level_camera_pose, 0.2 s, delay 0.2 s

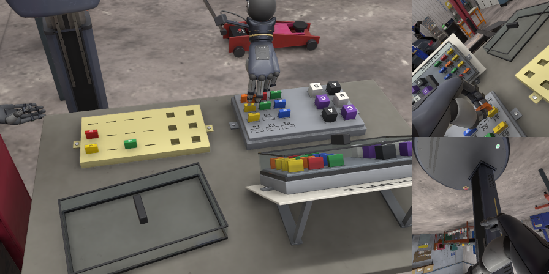R -601 983 1119, 95 -20 24, 2 80 61, 96, tips 15 -12 123, 21 106 124, 4 106 125, -13 107 122, -28 104 102. L 125 687 847, -1 100 -4, -3 4 100, 4, tips 15 -37 124, 24 -56 125, 5 -56 125, -10 -43 56, -22 -42 51. Base. Camera 1666, 0 70 71, 100 0 0
R350746530595480524502580561096t500500500i500500500m500500500r500500500l500500500 L531672462499600496497504600004t500500500i500500500m500500500r500500500l500500500 B500500500

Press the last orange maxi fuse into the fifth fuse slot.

L544681461500600496483504598000t503478491i498511495m500511494
